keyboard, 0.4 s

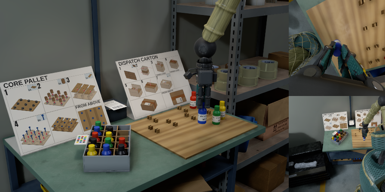R 239 504 1354, 1 100 0, -1 0 100, 20. Base. Camera 670, 0 33 94, 100 0 0

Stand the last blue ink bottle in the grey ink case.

> a89 r4 s34 x5
